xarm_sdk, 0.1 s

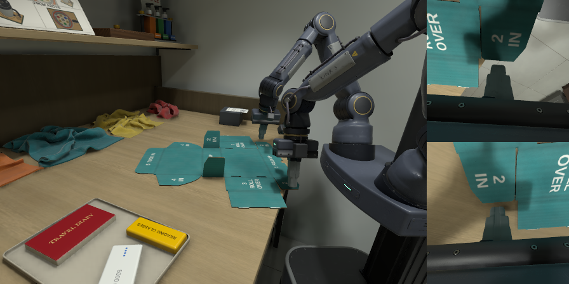R 399 -250 33, 0 -26 -97, 100 2 0, 0. L 393 135 33, 0 26 -96, -100 -2 0, 0. Base. Camera 636 689 363, -3 -93 -36, -100 2 4
right.set_servo_cartesian([399.4, -249.9, 32.9, -179.7, 15.1, 91.2])
right.set_gripper_position(0)
left.set_servo_cartesian([393.1, 134.7, 33.0, -179.9, 15.3, -89.0])
left.set_gripper_position(0)
base.move(0.0, 0.0, 0.0)

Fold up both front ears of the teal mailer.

right.set_servo_cartesian([400.1, -255.3, 18.2, -180.2, 6.7, 91.1])
left.set_servo_cartesian([392.4, 140.3, 17.6, -179.9, 6.9, -89.0])
left.set_gripper_position(3)
base.move(0.1, 0.1, 0.0)
